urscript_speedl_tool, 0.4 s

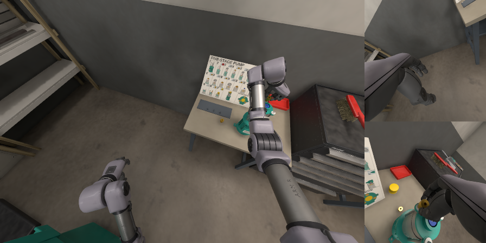R 478 522 443, -1 100 1, 100 1 -1, 16, tips 14 30 124, 22 62 125, 5 61 124, -12 43 56, -28 40 51. L -286 659 82, -6 100 -2, 12 -1 -99, 60, tips 15 -10 125, 24 -84 126, 5 -84 125, -14 -85 122, -36 -84 109. Base. Camera 1574, 0 87 49, 100 0 0

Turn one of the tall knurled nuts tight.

speedl(in_tool([-0.001, 0.000, -0.002, 0.00, 0.00, 0.24]), a=5) # right
rq_move(251) # right
set_thumb([0.001, 0.001, -0.002]) # right
set_index([0.000, 0.000, 0.000]) # right
set_middle([0.000, 0.000, 0.000]) # right
set_ring([0.000, 0.000, 0.000]) # right
set_little([0.000, 0.000, 0.000]) # right
speedl(in_tool([0.000, 0.000, 0.000, 0.00, 0.00, 0.00]), a=5) # left
rq_move(96) # left
set_thumb([0.000, 0.000, 0.000]) # left
set_index([0.000, 0.000, 0.000]) # left
set_middle([0.000, 0.000, 0.000]) # left
set_ring([0.000, 0.000, 0.000]) # left
set_little([0.000, 0.000, 0.000]) # left
set_base([0.000, 0.000, 0.000])
